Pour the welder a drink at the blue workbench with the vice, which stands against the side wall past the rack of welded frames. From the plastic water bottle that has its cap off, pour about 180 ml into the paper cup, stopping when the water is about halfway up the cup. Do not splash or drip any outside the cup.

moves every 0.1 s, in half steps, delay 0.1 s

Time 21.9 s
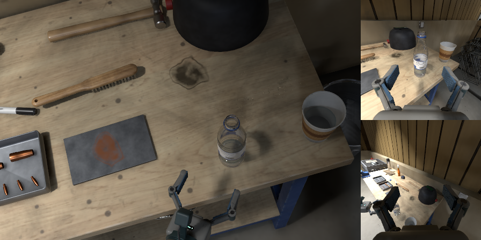C566 R585635356418507556555490583096e678693326 L496734321537516591593500462096e507773215

hold
hold
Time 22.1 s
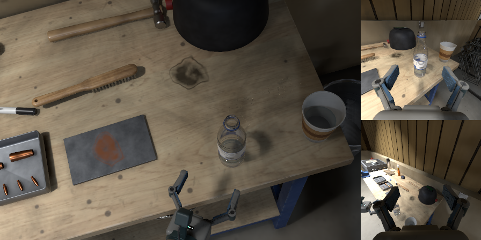C566 R585635356418507556555490583096e678693326 L496734321537516591593500462096e507773215

hold
hold
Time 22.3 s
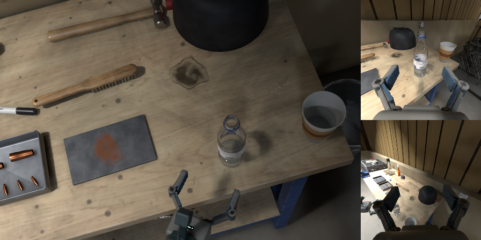C566 R585635356418507556555490583096e678693326 L496734321537516591593500462096e507773215

hold
hold
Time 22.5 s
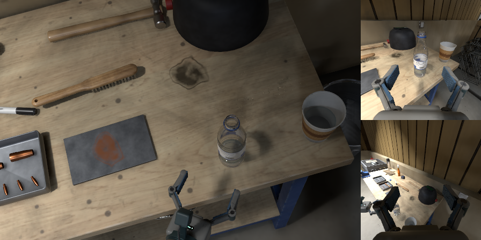C566 R585635356418507556555490583096e678693326 L496734321537516591593500462096e507773215

hold
hold
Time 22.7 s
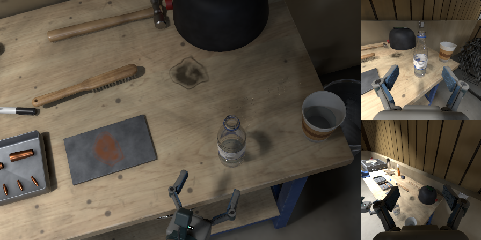C566 R585635356418507556555490583096e678693326 L496734321537516591593500462096e507773215

done
